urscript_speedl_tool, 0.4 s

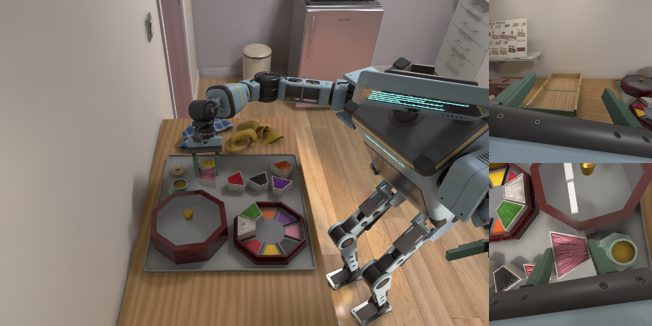R -122 853 890, 5 86 -51, -100 0 -9, 56. L 412 582 347, -97 7 -21, -18 30 94, 110. Base. Camera 970, 0 67 74, 100 0 0

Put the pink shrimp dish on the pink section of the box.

speedl(in_tool([0.114, -0.164, 0.040, -0.02, 0.01, 0.04]), a=5) # right
rq_move(138) # right
speedl(in_tool([0.000, 0.000, 0.000, 0.00, 0.00, 0.00]), a=5) # left
rq_move(0) # left
set_base([0.000, 0.000, 0.000])
